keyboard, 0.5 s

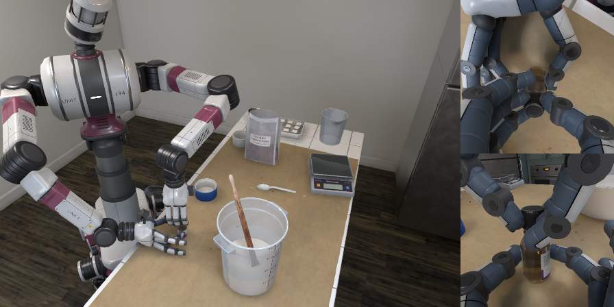R -161 839 798, 97 14 19, 19 1 -98, 24, tips 0 -24 145, 23 78 145, 0 18 144, -23 78 145. L -160 792 803, 2 100 -1, 2 1 100, 11, tips 0 12 143, 23 -11 146, 0 -16 145, -23 -11 148. Camera 874, 0 56 83, 100 -1 0

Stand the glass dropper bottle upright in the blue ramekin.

R> x15 L> x11
